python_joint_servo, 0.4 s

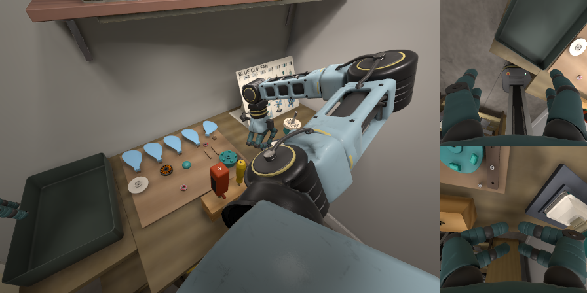R joints 56 122 -82 107 101 -84 92, 166 -574 923, -31 7 -95, -30 -95 2, 12, tips 19 -14 109, 19 14 109, -19 14 109, -19 -14 109. L joints 106 18 -92 76 -76 96 -31, 510 46 1079, 0 0 -100, 0 -100 0, 112, tips 19 66 131, 19 -66 131, -19 -66 131, -19 66 131. Torso joints 698. Base. Head -62 45. Camera 91 -74 1401, 33 -62 -71, -88 -47 0
right.servo_j([0.975, 2.121, -1.426, 1.859, 1.755, -1.458, 1.600])
right.gripper.move(0.012)
right.move_thumb(0.019, -0.014, 0.109)
right.move_index(0.019, 0.014, 0.109)
right.move_middle(-0.019, 0.014, 0.109)
right.move_ring(-0.019, -0.014, 0.109)
left.servo_j([1.855, 0.309, -1.612, 1.332, -1.319, 1.678, -0.541])
left.gripper.move(0.112)
left.move_thumb(0.019, 0.066, 0.131)
left.move_index(0.019, -0.066, 0.131)
left.move_middle(-0.019, -0.066, 0.131)
left.move_ring(-0.019, 0.066, 0.131)
torso.move(0.698)
base.move(0.000, 0.000, 0.000)
head.move(-1.081, 0.784)

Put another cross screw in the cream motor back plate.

right.servo_j([0.929, 1.926, -1.534, 1.860, 1.800, -1.275, 2.001])
right.gripper.move(0.011)
right.move_middle(-0.019, 0.013, 0.109)
right.move_ring(-0.019, -0.013, 0.109)
left.servo_j([1.855, 0.310, -1.612, 1.334, -1.318, 1.678, -0.539])
